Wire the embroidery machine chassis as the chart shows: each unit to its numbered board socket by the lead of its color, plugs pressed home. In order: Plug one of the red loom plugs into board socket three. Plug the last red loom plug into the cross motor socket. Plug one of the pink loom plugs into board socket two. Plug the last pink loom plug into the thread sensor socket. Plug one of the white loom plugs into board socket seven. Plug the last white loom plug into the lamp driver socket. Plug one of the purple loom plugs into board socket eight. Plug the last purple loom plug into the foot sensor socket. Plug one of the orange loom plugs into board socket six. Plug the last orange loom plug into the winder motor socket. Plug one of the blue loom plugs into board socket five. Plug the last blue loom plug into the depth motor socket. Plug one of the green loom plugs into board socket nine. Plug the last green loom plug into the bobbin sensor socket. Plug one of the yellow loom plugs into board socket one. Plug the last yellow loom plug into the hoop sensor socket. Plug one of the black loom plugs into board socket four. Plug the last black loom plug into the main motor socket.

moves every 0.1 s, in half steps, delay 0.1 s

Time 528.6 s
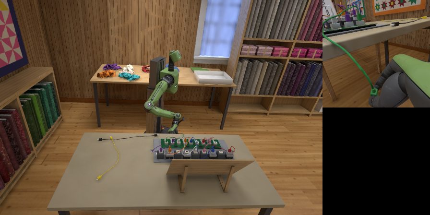C528 R547762598531575442423484438002t515534624i516558625m507544563r490542557e481716655

R543376496481478526500
R537376501478480526500
R531376507478482526500
R525382509479484528500
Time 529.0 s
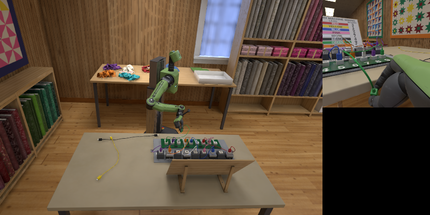C528 R557735597527572436439461431002t515534624i516558625m507545562r489543556e486703647

R518400510481488523500
R511422512484492518500
R505456509491496511500
hold
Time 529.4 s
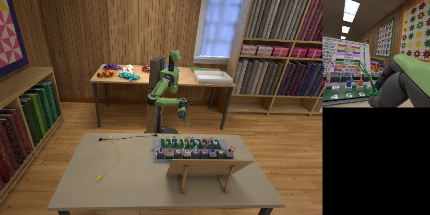C528 R561712599520566428455441433002t515534624i516558625m507545562r489543556e489690642

R500500500
hold
hold
hold
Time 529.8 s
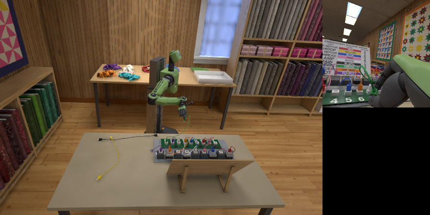C528 R561711600520566428456440433002t515534624i516558625m507545562r489543556e489690642

R500498500
R500488500e500484500
R500474500e500468500
R500460500e500456500
R500458500e500456500
